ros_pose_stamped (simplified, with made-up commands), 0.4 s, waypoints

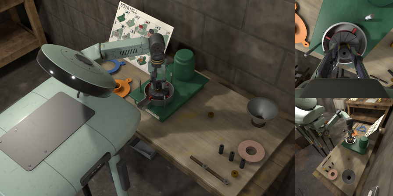R 622 65 162, 0 0 -100, 40 -92 0, 35. Base. Camera -303 -647 1285, 53 45 -72, 61 -79 -5
pose: {position: {x: 0.6224, y: 0.0653, z: 0.1625}, orientation: {x: 0.979, y: 0.204, z: -0.002, w: 0.000}}
gripper: {position: 0.0352}
base: {forward: 0.0000, left: 0.0000, turn_left: 0.000}

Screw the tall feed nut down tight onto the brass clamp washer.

pose: {position: {x: 0.6225, y: 0.0651, z: 0.1624}, orientation: {x: 0.770, y: 0.638, z: -0.001, w: 0.000}}
base: {forward: 0.0001, left: -0.0002, turn_left: 0.000}
